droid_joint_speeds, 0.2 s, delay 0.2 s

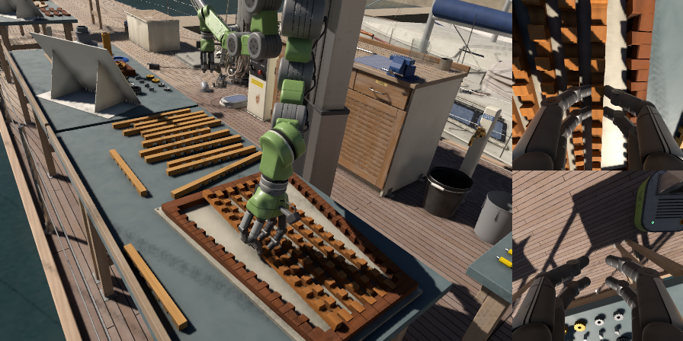R joints 72 -13 80 42 127 139 -35, 215 -607 86, 0 0 -100, 0 100 0, 23, tips 18 -19 146, 18 19 146, -18 19 146, -18 -19 146. L joints 65 -1 48 63 137 132 -92, 297 617 42, 13 6 -99, 93 33 14, 11, tips 18 13 146, 18 -14 146, -18 -14 146, -18 14 146. Torso joints 736. Base. Camera 523 1213 633, -27 -81 -52, -96 28 7

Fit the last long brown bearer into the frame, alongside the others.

[0.00, 0.00, 0.00, 0.00, 0.00, 0.00, 0.00, 0.82, 0.000, 0.000, 0.000, 0.000, 0.000, 0.000, 0.000, 0.000, 0.000, 0.000, 0.000, 0.000, -0.06, 0.10, 0.01, -0.18, -0.21, 0.09, -0.04, 1.00, 0.000, 0.000, 0.000, 0.000, 0.000, 0.000, 0.000, 0.000, 0.000, 0.000, 0.000, 0.000, 0.000, 0.000, 0.000, 0.00]
